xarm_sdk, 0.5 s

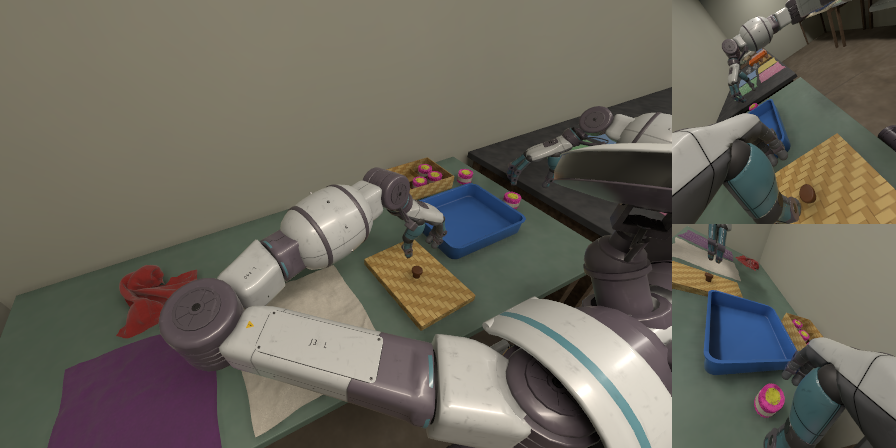R 644 -507 111, 1 5 -100, 64 77 4, 84, tips 21 6 153, 30 110 155, 6 110 154. L 532 49 143, 0 0 -100, -4 100 0, 62, tips 21 -17 153, 30 -99 155, 6 -99 155. Base. Camera 47 497 773, 70 -29 -65, -42 -90 -5
right.set_servo_cartesian([643.8, -506.7, 110.7, 177.4, -1.7, 140.1])
right.set_gripper_position(599)
right.move_thumb(20.9, 5.6, 153.2)
right.move_index(29.7, 109.7, 154.7)
right.move_middle(5.6, 110.2, 154.4)
left.set_servo_cartesian([531.6, 49.1, 142.7, -180.0, -0.2, -177.6])
left.set_gripper_position(443)
left.move_thumb(21.4, -16.8, 153.1)
left.move_index(29.9, -98.9, 154.8)
left.move_middle(5.9, -99.5, 154.9)
base.move(0.0, 0.0, 0.0)

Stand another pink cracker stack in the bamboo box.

right.set_servo_cartesian([649.2, -494.3, 109.1, 177.3, -1.5, 141.5])
right.set_gripper_position(602)
right.move_thumb(20.9, 5.5, 153.2)
right.move_index(29.7, 110.6, 154.7)
right.move_middle(6.3, 110.6, 154.4)
left.set_servo_cartesian([531.4, 49.1, 142.7, -179.9, -0.2, -177.6])
left.set_gripper_position(444)
left.move_thumb(21.3, -16.8, 153.1)
left.move_index(29.9, -99.1, 154.8)
base.move(0.1, -0.1, 0.0)
